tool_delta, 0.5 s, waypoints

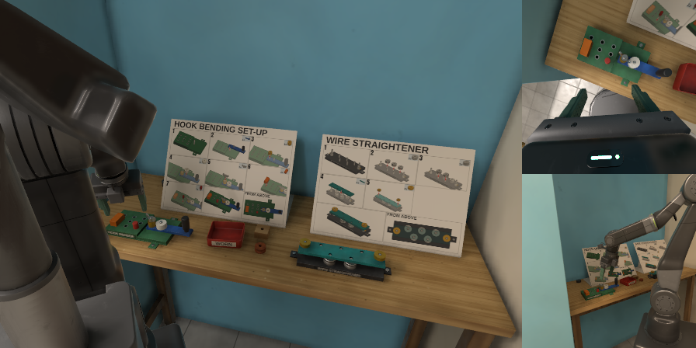R -347 514 711, -7 95 30, 98 0 22, 80. Base. Camera 659, 1 50 87, 100 -1 0

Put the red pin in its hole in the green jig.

done
